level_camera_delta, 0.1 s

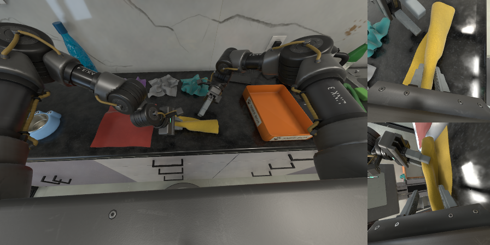R 82 452 355, -50 46 -74, 0 85 53, 50. L -20 484 314, 50 79 35, 0 40 -92, 26. Base. Head -3 56. Camera 518, 0 83 56, 100 0 0

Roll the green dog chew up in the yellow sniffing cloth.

R499497501504500499500 L501500501495499500496 B500500500
